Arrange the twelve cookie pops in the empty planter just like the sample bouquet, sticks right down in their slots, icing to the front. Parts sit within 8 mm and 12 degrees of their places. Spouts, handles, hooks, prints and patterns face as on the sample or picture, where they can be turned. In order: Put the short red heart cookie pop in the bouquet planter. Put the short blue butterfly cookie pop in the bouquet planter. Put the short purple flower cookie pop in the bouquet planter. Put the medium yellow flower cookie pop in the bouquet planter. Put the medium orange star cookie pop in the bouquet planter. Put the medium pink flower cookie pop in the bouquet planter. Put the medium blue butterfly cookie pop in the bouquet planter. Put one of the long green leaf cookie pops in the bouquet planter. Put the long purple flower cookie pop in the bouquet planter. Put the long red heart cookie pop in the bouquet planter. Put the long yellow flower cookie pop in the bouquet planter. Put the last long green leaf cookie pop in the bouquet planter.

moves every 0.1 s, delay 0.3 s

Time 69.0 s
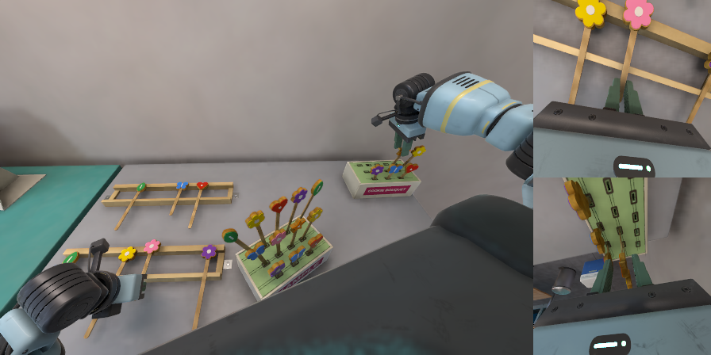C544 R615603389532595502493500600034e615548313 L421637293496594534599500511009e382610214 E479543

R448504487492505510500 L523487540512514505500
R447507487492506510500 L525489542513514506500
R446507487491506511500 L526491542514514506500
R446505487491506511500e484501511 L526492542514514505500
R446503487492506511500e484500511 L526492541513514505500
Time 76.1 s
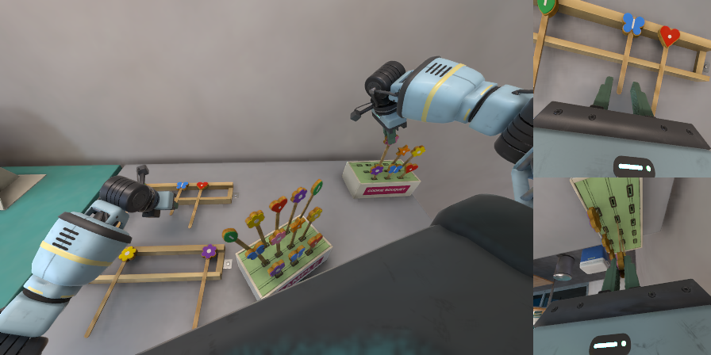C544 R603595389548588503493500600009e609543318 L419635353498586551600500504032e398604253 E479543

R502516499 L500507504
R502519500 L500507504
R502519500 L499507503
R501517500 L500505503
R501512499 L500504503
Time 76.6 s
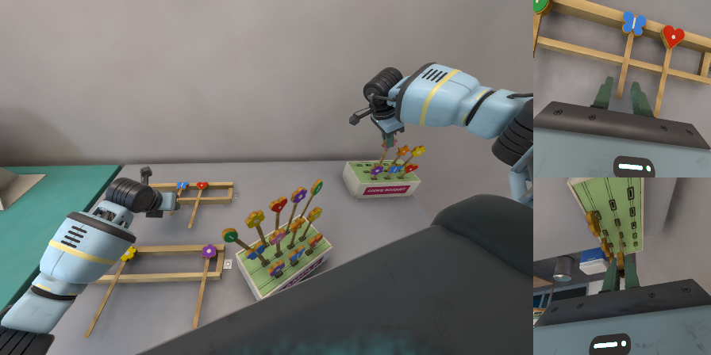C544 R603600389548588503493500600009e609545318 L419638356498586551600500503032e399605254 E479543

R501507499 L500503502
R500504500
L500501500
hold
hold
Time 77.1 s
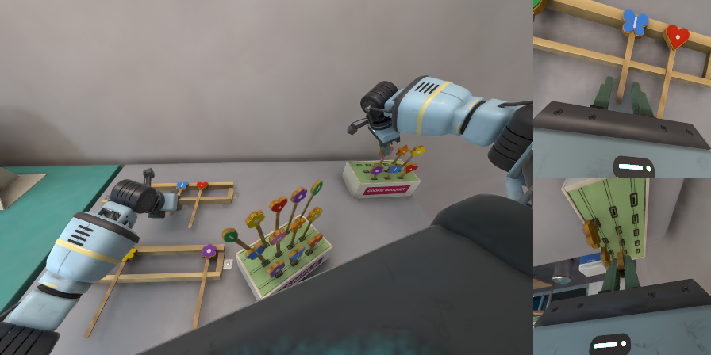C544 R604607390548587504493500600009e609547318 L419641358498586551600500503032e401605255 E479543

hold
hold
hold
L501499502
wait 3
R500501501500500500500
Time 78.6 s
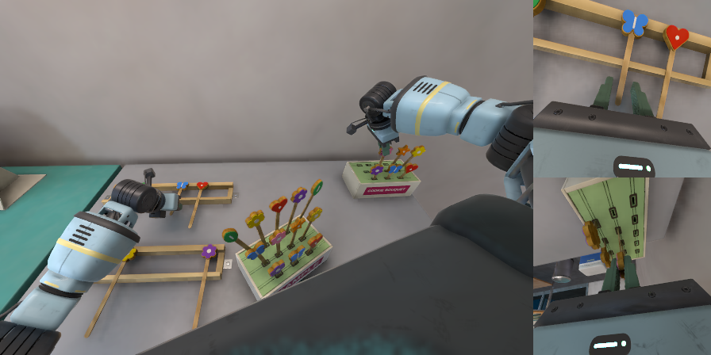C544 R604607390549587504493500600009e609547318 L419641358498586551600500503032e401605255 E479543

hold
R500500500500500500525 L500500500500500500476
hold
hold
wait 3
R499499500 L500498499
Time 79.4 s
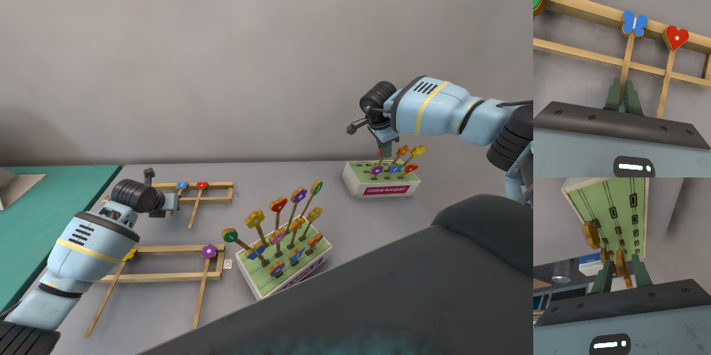C544 R604607390549587504493500600034e609547318 L419641358498586551600500503009e401605255 E479543

R497496499 L500494498
R491489498500500501500 L502487498501501501500
R483482497 L505479498502503501500
R470482494497502504500 L511476499505506502500
R457490490494505509500 L517478502509509503500
R448499488491507513500 L524483506512512504500
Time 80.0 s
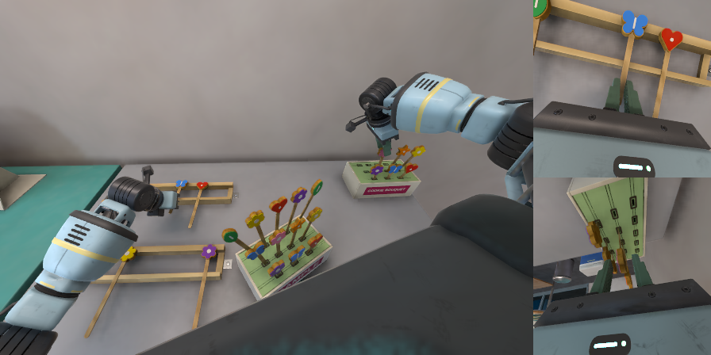C544 R601604389548588504493500600034e609546318 L420637357498585552600501502009e400604255 E479543

R444505487490508516500 L531484510514515506500
R442506486490509516500 L536485512516516506500
R443505485490509516500 L538486513517516506500
R442500486490508516500 L537488512516516506500
R442494487491508516500e481500509 L538488512516517506500
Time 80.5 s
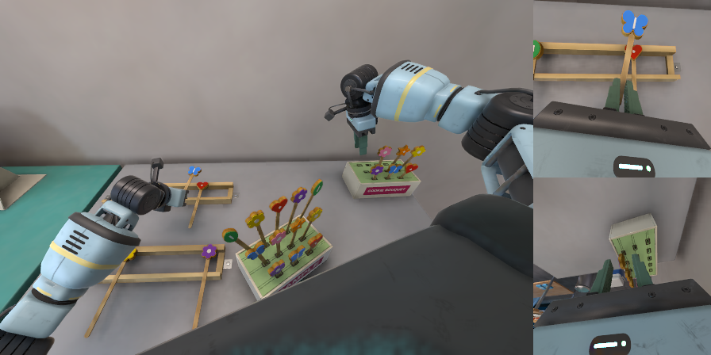C544 R572601382525596485504515599034e599546325 L434625360506571570597512479009e400606253 E479543

R443488487491509516500 L538489512516517506500
R444482488490509517500 L538489512516516506500
R446477489490508517500 L538488512516516505500
R448473490490508516500 L538489511516517506500
R449469490490508516500 L537489510516516506500
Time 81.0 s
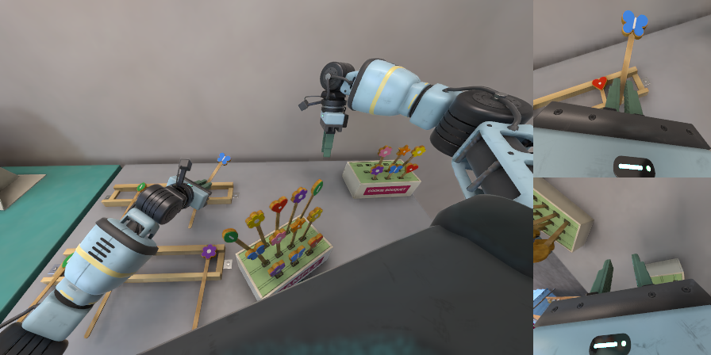C544 R544598375496595468512533594034e590547329 L453619366522551583586530459009e403607254 E479543

R450467490490508516500 L536488510515515505500
R455469491491508515500 L533488508513514505500
R463474493493507512500 L527488507511511504500
R473482495496504508500 L521489505507507502500
R482490496498502504500 L514491502503504501500
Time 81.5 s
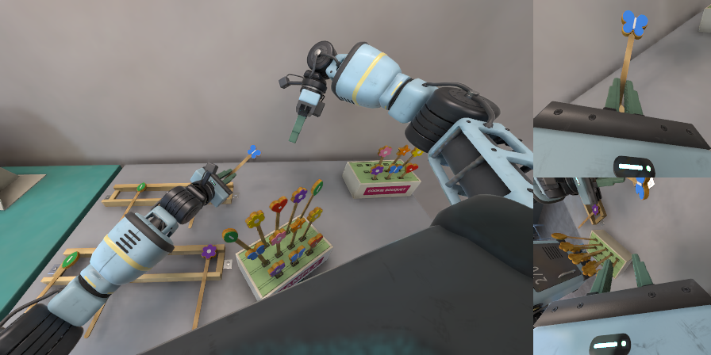C544 R513580370461579454512555583034e579547333 L475612373545528585566554448009e408603261 E479543

R490496497 L507495500
L503498500
hold
hold
R500500500 L500500500501500500500
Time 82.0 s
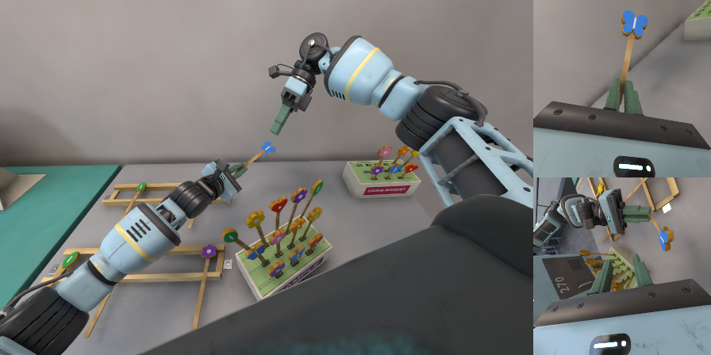C544 R504575368453574452512559580034e576547333 L482608374550523583561559447009e409601265 E479543

hold
hold
R500502503 L499497497
R501505507 L499495493
R500510512 L499492488
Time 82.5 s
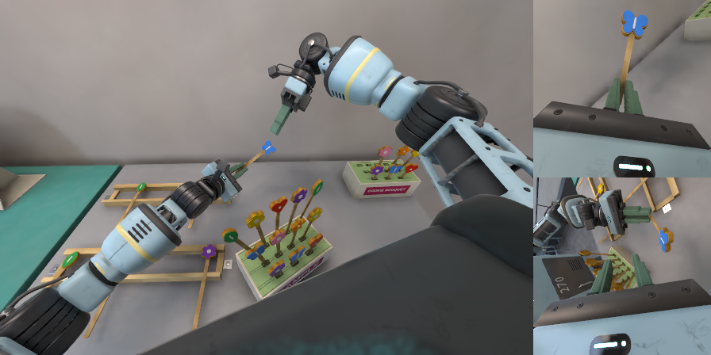C544 R504575368453574452512559580034e576547333 L482608374550523583561560447009e410601265 E479543

R499513514 L500490485
R498515513 L499490485
R496517509 L499491487
R492520500 L500494491
R489521493e502507500 L500497495
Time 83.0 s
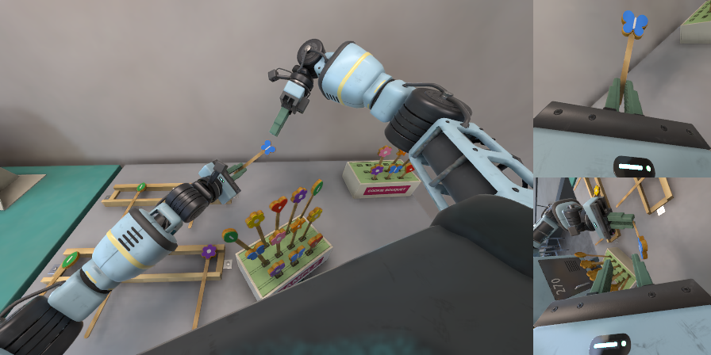C544 R504580373453574452512559580034e570548334 L482604367550523583561560447009e406603261 E479543

R489518491
R492513493500500500475
R496508496
hold
hold
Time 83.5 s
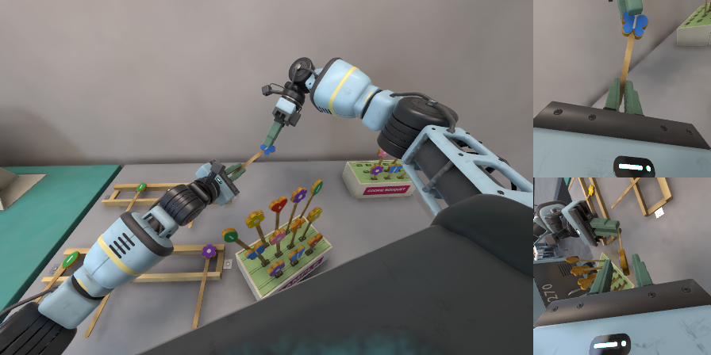C544 R499589371453574452512559580034e569551335 L481602365550523584561560447009e405603260 E479543

L500500500500500500512
hold
hold
hold
R500499500 L500500499500500500511
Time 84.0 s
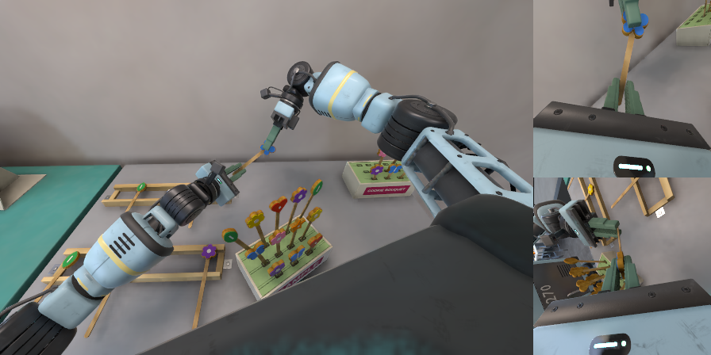C544 R499591371453574452512559580010e569553335 L481602365550523583561559447019e405603260 E479543

R502497502 L497500496
R506495504 L492500492499499500500
R514498507501499498500 L482502487497497499500
R524504509503497495500 L470506484495495498500
R533513509506495489500 L458511485491491496500e478503478
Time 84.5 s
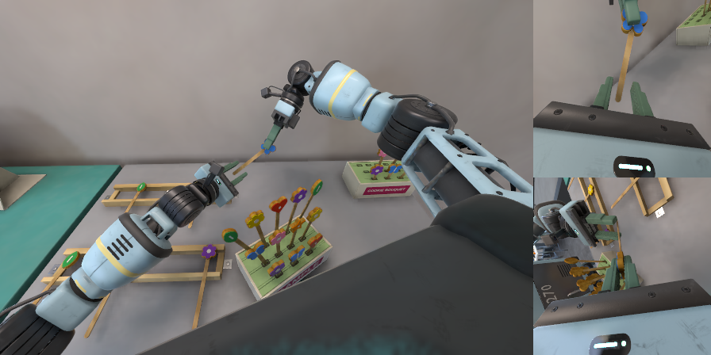C544 R500590372453574452512559580010e569552334 L480602363550523584561559447032e404604258 E479543

R539520509508493484500 L450514488487487495500e479502478
R544523509509491481500 L446516490485485495500e482500480
R547523510509490480500 L445517492485484494500e483498482
R548520510510490480500 L445517493485484494500
R549517510510491480500 L445518493485485494500
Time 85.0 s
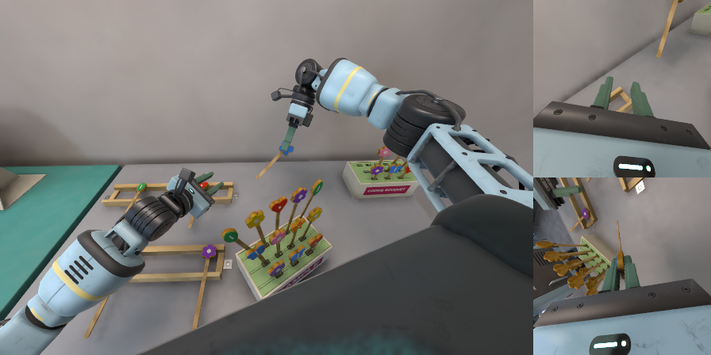C544 R518597376476587457514547587010e572550334 L457608356536536586575544450032e393605247 E479543

R551509511510491480500 L444517492485485494500
R551502511509490480500 L444517492485484495500
R550496511509490480500 L444515492485484495500
R550490511510491480500 L445515491485485494500
R550485511510491480500 L445514491485485494500
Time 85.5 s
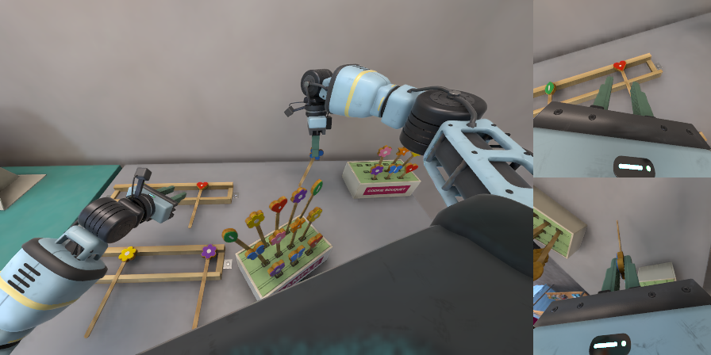C544 R543604382513595471512527596010e577548333 L429617352518555581590525463032e386603240 E479543

R548482510509491481500 L445514491485485495500
R545482509509491481500e519486491 L446515491485485495500
R543485507508492483500 L448516491485485494500
R538492503505494488500 L456515493488488495500
R532500499503497494500 L466515496492491497500
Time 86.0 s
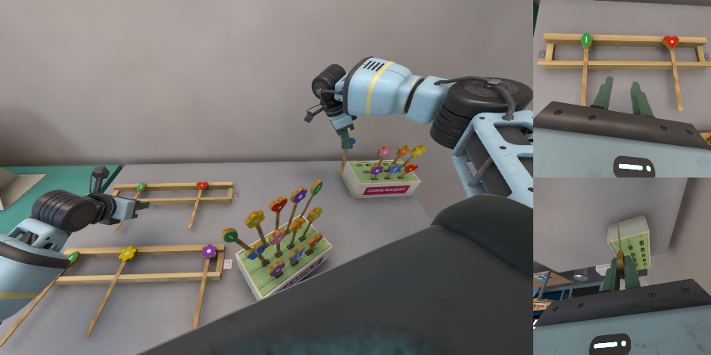C544 R572596388553585496499505600010e589540329 L396626347503577563599506489032e379597237 E479543

R521505498 L480514500495495499500
R512505499 L492511503
L498506503
R501501500500500499500
L500500500
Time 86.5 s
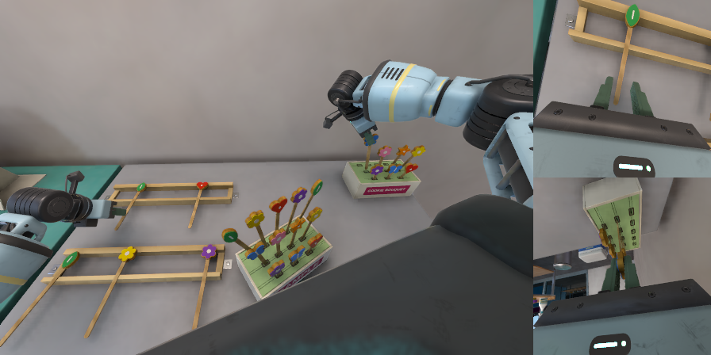C544 R587595388562578504493500600010e598540325 L381634345499585552600500502032e379594240 E479543

hold
hold
hold
L500501500
hold
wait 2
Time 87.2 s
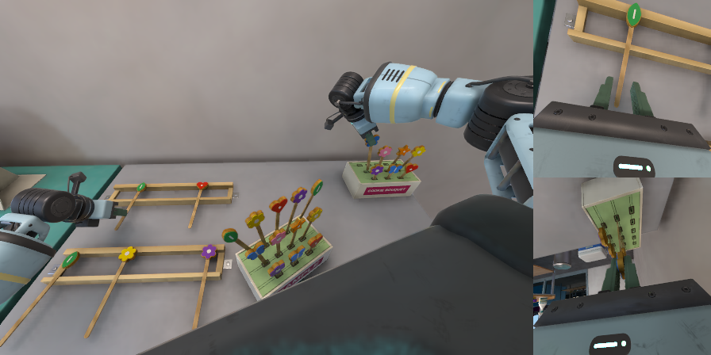C544 R587596388563578504493500600010e598540325 L381634346499585552600500502032e379595240 E479543

R499502500 L500504503
R499505500 L500507506
R500508500 L500508507
R502511500 L500507506
R504515500 L500507505
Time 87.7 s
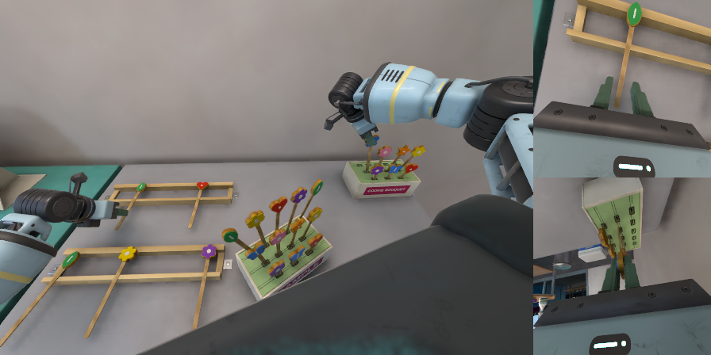C544 R587596388563578504493500600010e598540325 L381636347499585552600500502032e379595240 E479543

R506518500 L500507504
R505518500 L500507504
R504516500 L500506504
R503511500 L500505503
R502507499 L499504502
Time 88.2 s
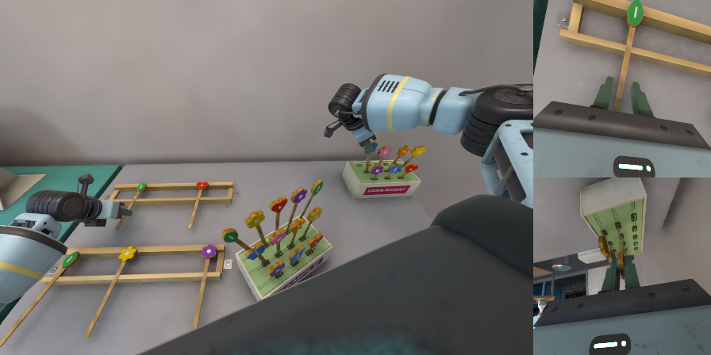C544 R589605388563577504493500600010e598544325 L381640350499585552600500502032e382596244 E479543

R501503499
hold
hold
R501501500500500501524 L501500500500500500477
hold
hold
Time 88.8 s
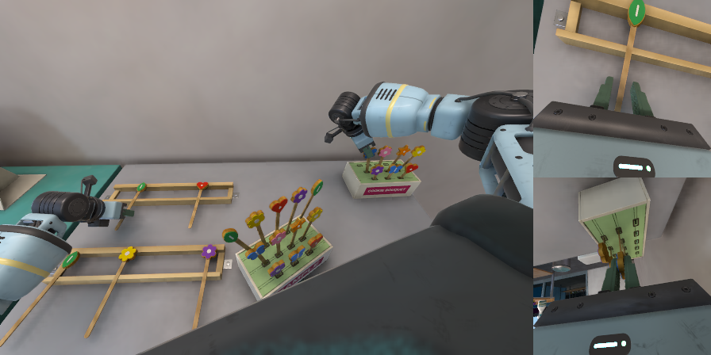C544 R590608388563577505493500600010e599545325 L381642351499585552600500502032e383596245 E479543

hold
R497497500 L499498500
R495494500 L500495499
R489488498 L501490498
R480482496499501500500 L502485497
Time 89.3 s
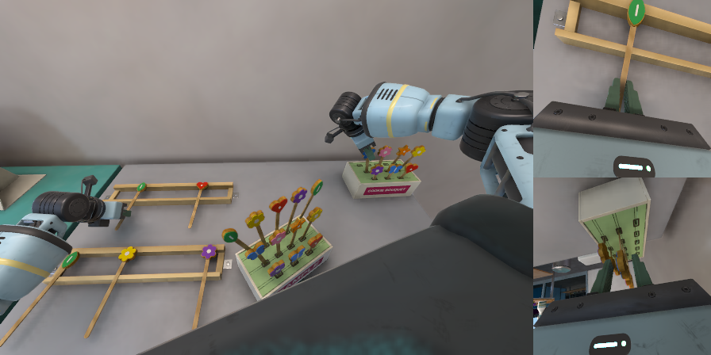C544 R590608388562578504493500600034e599545325 L381642351499585552600500502009e383596245 E479543

R468483491498503503500 L506478497503503500500
R458489484497508508500 L514473499506508499500
R451494479495512512500 L522471501508511498500e492495492
R449497477494513513500e481492507 L528469504509513498500
R448495476494514513500e481488506 L533470506510515498500
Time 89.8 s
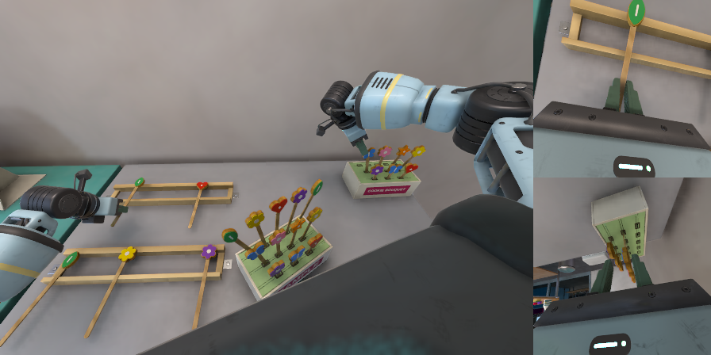C544 R576601384558581499499502600034e594542327 L384632349502583556600500497009e380595242 E479543

R448489477494514513500e482487504 L535472507511515498500
R449482480495514514500e483486503 L536472507511515498500
R450476482495514514500e485488502 L536472506511515498500
R453472484494514514500e487491502 L537474506511515498500
R455468486494513514500 L537474506511515498500
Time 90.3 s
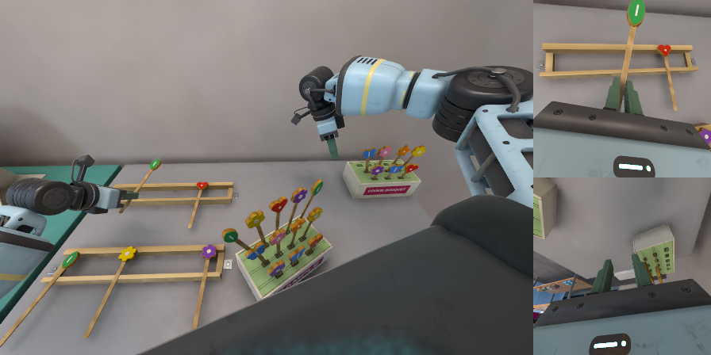C544 R548595372534592478522515596034e584536330 L402616353521571567596499470009e379594241 E479543

R456464488494513514500 L537473506511515498500
R457462489495514514500 L537473506511515498500
R458461490495514514500 L537474505511515498500
R459460491494513514500 L537474504511515497500
R460460491494513513500 L536475504510515498500
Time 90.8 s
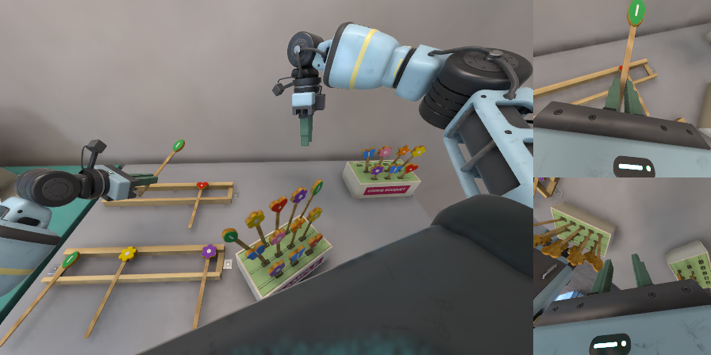C544 R525579365506593465538531587034e578533331 L420602355541557571585504447009e381594243 E479543

R461459492494514513500 L536474504510515498500
R461457492495514514500 L537473504511515498500
R462457493495513514500e492487497 L537474503511514498500
R462457493495513514500 L535474502511514498500
R462457494495513514500 L532475501510513498500
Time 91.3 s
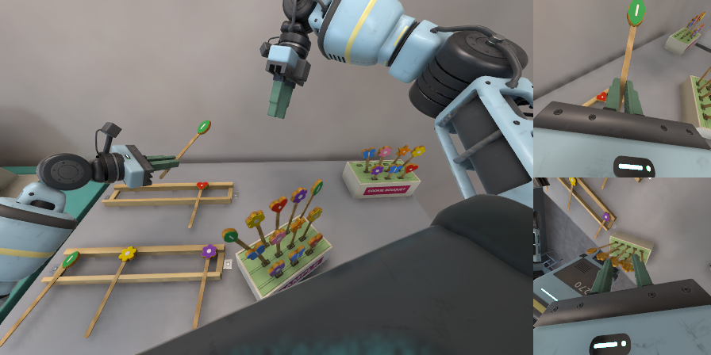C544 R501555360469586458550552570034e571527330 L442587357565539565565515425009e388594252 E479543

R465461494495512512500 L527479501508511498500
R471467495496510510500 L520482502505507499500
R478476496497506507500 L514486502503504499500
R486487497 L508491500
R492495499500501501500 L503495500
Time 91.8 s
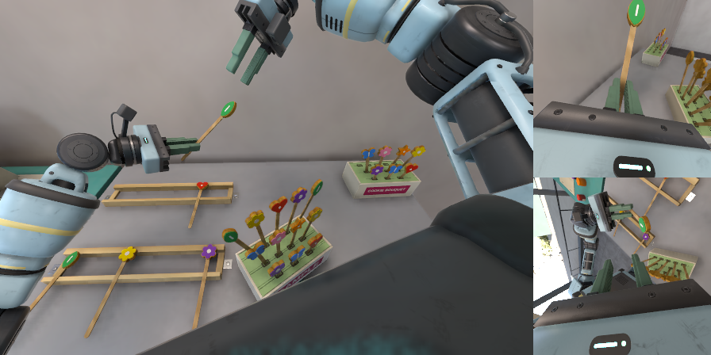C544 R482533357442572461550569553034e566521329 L458574358579527555549527417009e395593261 E479543

R497498499
L501500500
hold
hold
hold
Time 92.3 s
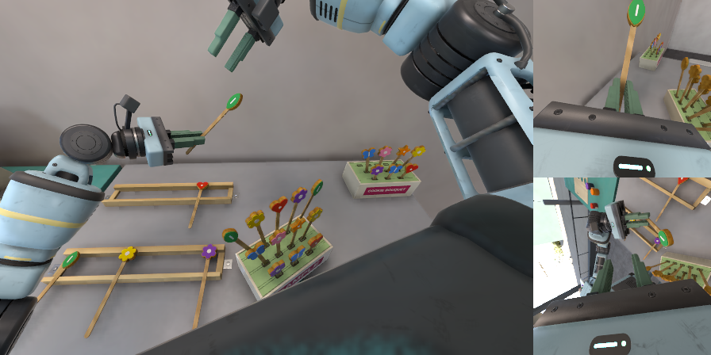C544 R478529356439570462549571551034e564520329 L460571358580526554547527416009e396592263 E479543

hold
B499497502
B496491507
R501500500 B494484512
B492478516
B490473520
B488470523
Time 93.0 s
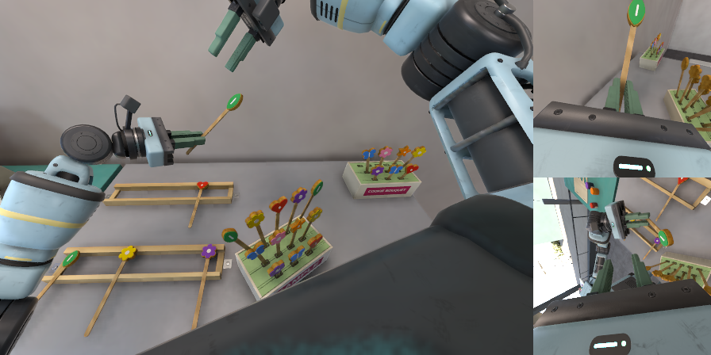C544 R478529356439570462549571551034e565520328 L460572358580526554548527416009e397592262 E479543

B487467525
B487465526
B487465526
B488467525
B488469523
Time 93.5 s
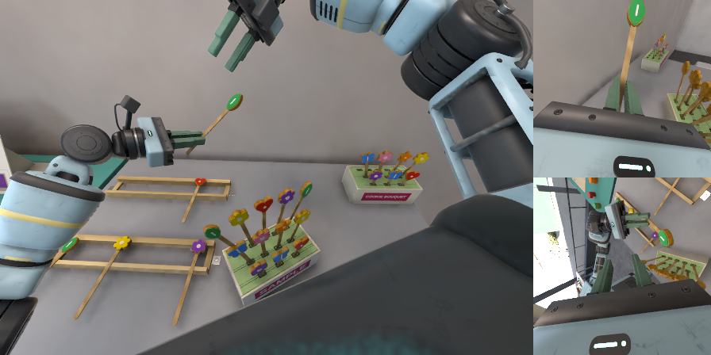C544 R478529356439570462549571551034e565520329 L460571358580526554548527416009e398592262 E479543

B489472521
B491477517
B494483513
B496489509
B498495504
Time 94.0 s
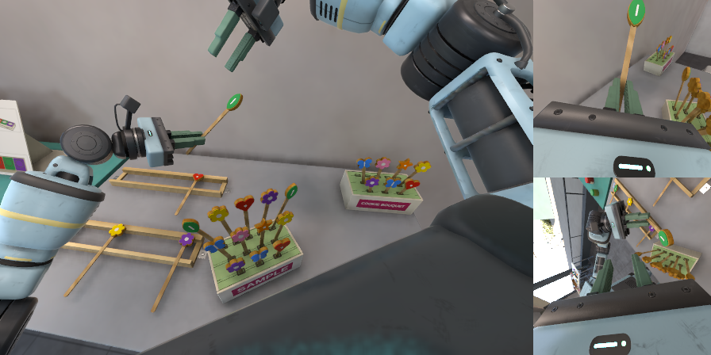C544 R478529356439570462549571551034e564520329 L460571358580526554548527416009e397592262 E479543

hold
hold
R501503502 L498497497
R504507506 L497494495
R506512509 L494490492
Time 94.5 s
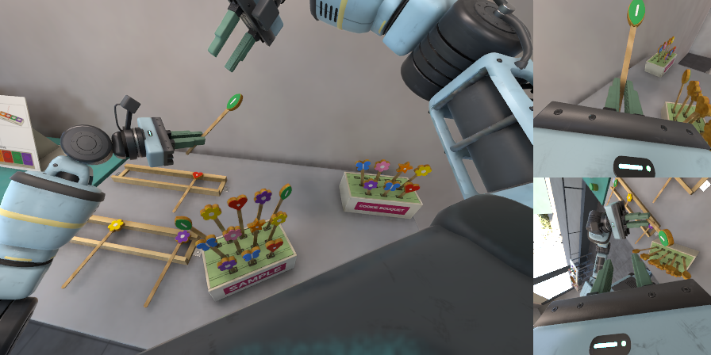C544 R478529356439570462549571551034e564520329 L460572358580526554548527416009e396592262 E479543

R506515510 L492487489
R504517509 L492487488
R500518506 L493489490
R494521500 L495492494
R488521494 L498496497
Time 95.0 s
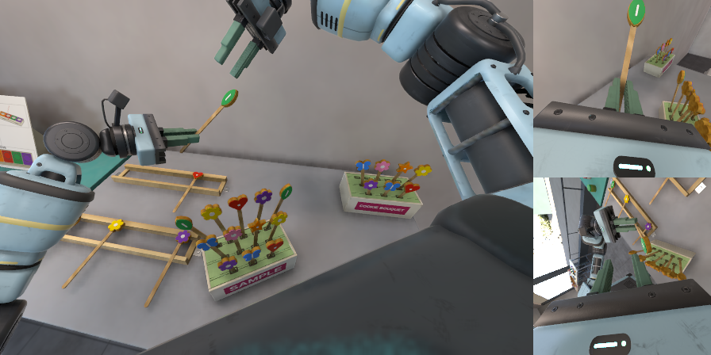C544 R480535360439570462549571551034e565523330 L457567354580526554548527416009e392591260 E479543

R487518493
R489512494500500500475 L500500499
R494506496
L500500500
hold
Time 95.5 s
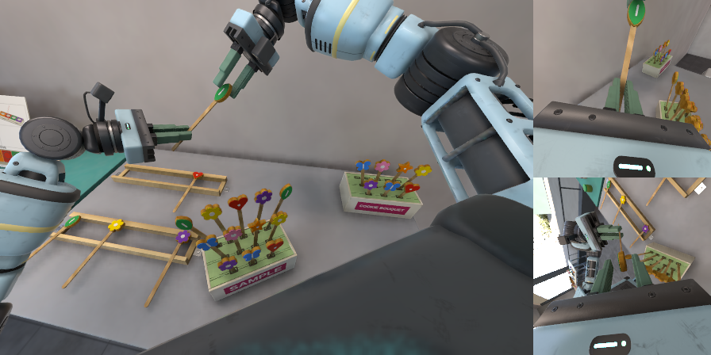C544 R475545358439570462549571551031e565528331 L456564352580526554548527416009e391590259 E479543

L500500500500500500512
hold
hold
hold
L500500500500500500511
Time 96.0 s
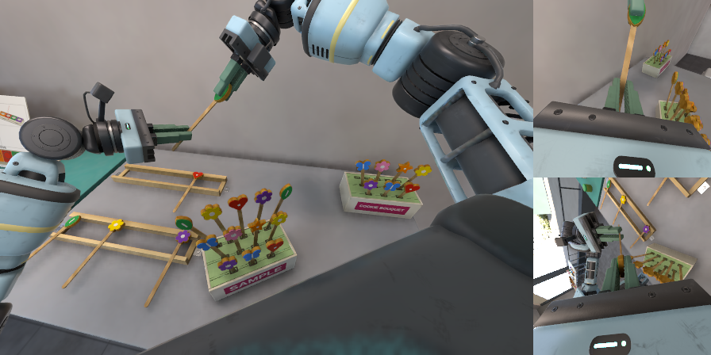C544 R474546357439570462549571551009e565528331 L456564352580526554547527416016e391590259 E479543

R504497502 L498500499
R509496505 L496500498
R520500508502499499500 L493500495
R531507511503497498500 L489502493
R541514514505495497500 L486506490498498501500
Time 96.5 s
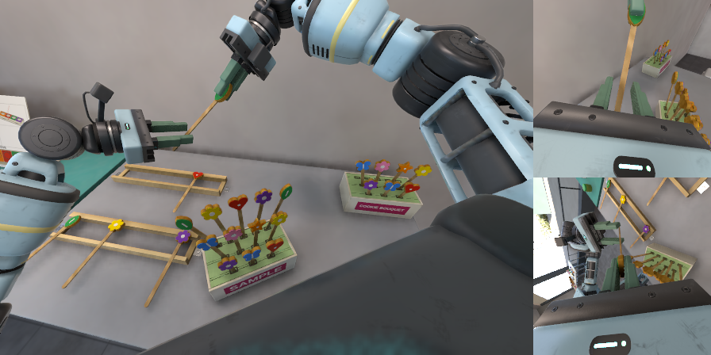C544 R475546358439570462549571551009e566528331 L455564352580526554548527416032e391590259 E479543

R547520516507494496500 L484511488495495502500
R550523515507494496500e526505497 L484517486492492503500
R550524515507493495500 L485523485490491503500
R551524515508493495500 L487526484490490503500
R551524515508493495500 L489529483489489504500
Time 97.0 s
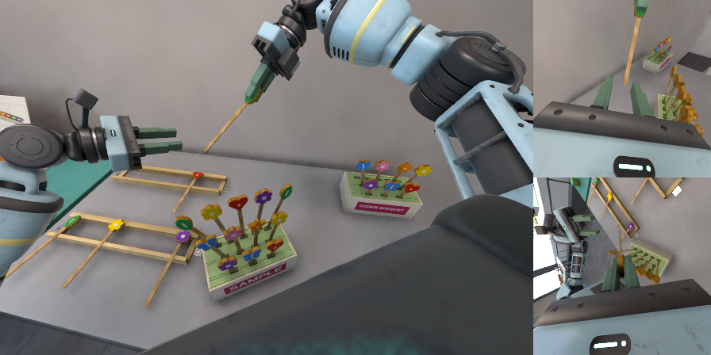C544 R496552365445576464548563560009e578531330 L448568346577530557551524418032e384591251 E479543

R551522514507493495500 L490529483488489504500
R551521513507493495500 L491529482488489504500
R552521513508494495500 L491530481489489504500
R553519512508494496500 L492530480489489504500
R554517511508493496500e522503490 L492528479489489504500
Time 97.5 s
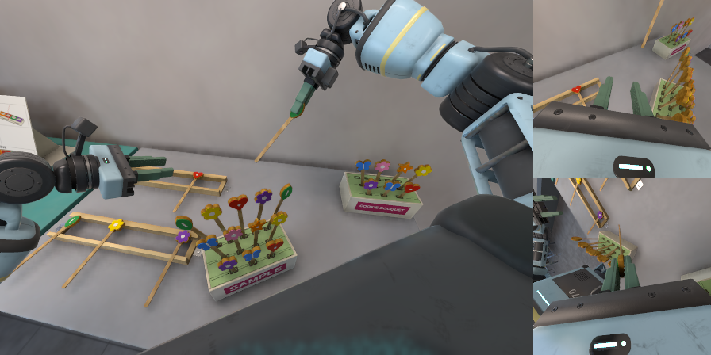C544 R524564373457584469544550574009e591535327 L441582337562548563566512426032e378593240 E479543

R554515511508493495500e520501489 L493528479488490504500
R554513510507493495500 L493527478488490504500
R555512508507494495500 L494527476488489504500
R556510507508494495500 L495526475488489505500
R557507506508493495500 L495525475489489505500
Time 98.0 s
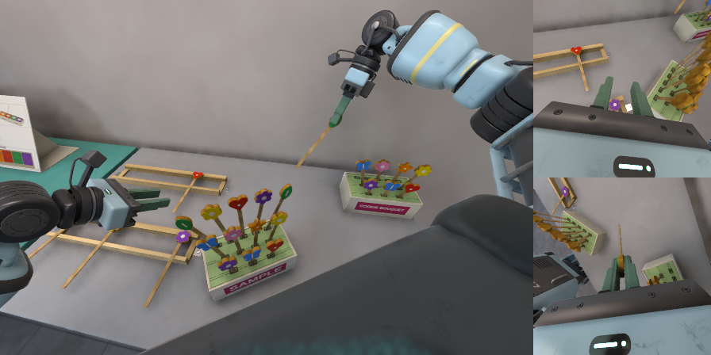C544 R553574379467592477537535586009e602538322 L437598326544565562580503440032e374594231 E479543

R557506505507493495500 L494525475489489504500
R556505504507494495500 L495526474488489504500
R556503503508494495500 L495525474488489504500
R556502501508493495500 L495524474489489504500
R556503498508493495500 L496524474489489504500
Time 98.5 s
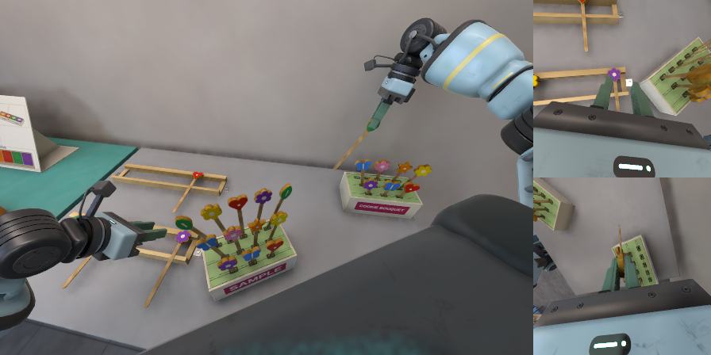C544 R584579383477596486528520594009e612540315 L433612312526580554591499458032e374595226 E479543

R556503495508493495500 L496524475489490504500
R555505491506494496500 L497523478490491503500
R552507488505496497500 L498520483492493503500
R543509485503498498500 L499517489495496502500
R533510484 L499514494498498501500
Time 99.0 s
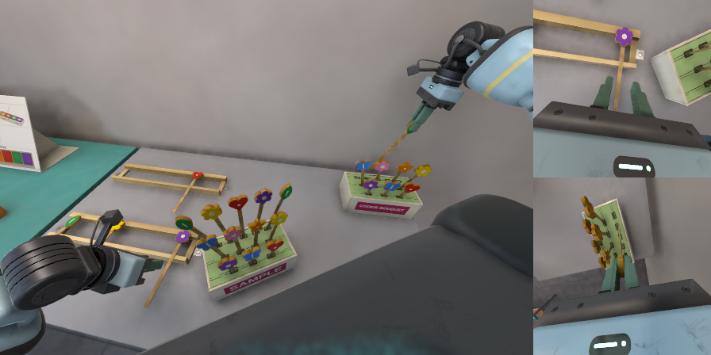C544 R612580382485599498518505598009e620542308 L431624300511591541597499476032e374598223 E479543

R521509487 L499510498499499500500
R511507492 L500507501
R504504497
hold
hold
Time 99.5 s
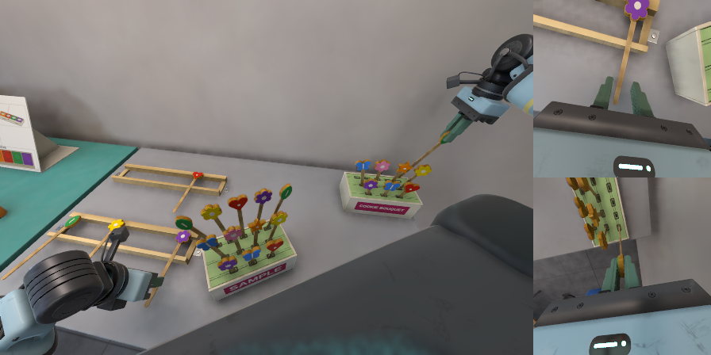C544 R633584374488599502514500599009e628546299 L430633294506594534599500484032e376600221 E479543

hold
R499500500 L500501500
L500502501
R498502501 L500503501
R498504501 L500504502
R498505500 L500504502
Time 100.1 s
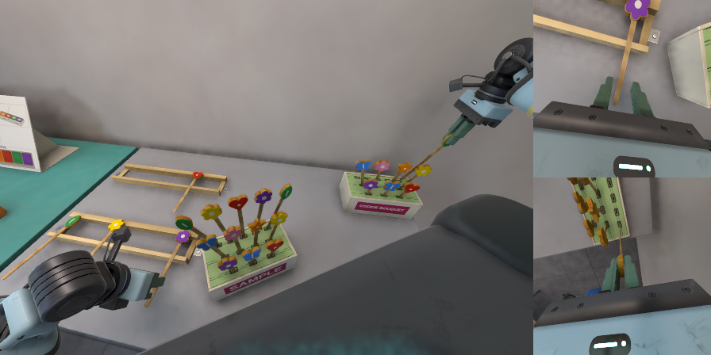C544 R634585374488599502514500599009e628546298 L431634295506594534599500484032e376601221 E479543

R498505500 L500503501
R498505500 L500503501
R498506500 L500504502
R498506500 L500504502
R498505500 L500503501
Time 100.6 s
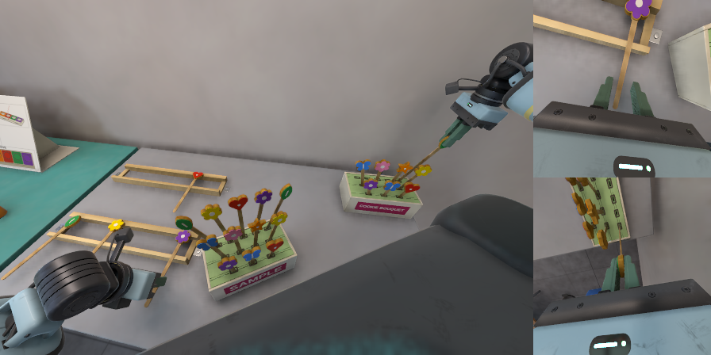C544 R633588374488599502514500599009e629547298 L431636295506594534599500484032e376601221 E479543

R498505500 L500503501
R498506500 L500504501
R497506500 L501504501
R498505500 L501503501
R498505500 L500503501
